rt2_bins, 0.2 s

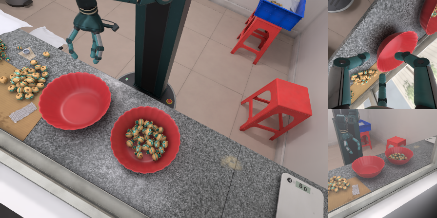R 298 -100 135, 55 16 -82, 78 24 58, 68, tips 0 -42 153, 36 21 152, -37 21 153. Camera 638 306 670, -48 -9 -88, -45 88 15

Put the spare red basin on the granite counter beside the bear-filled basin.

0 114 123 135 127 129 128 137 128 128 128 128 128 128 128 128 128
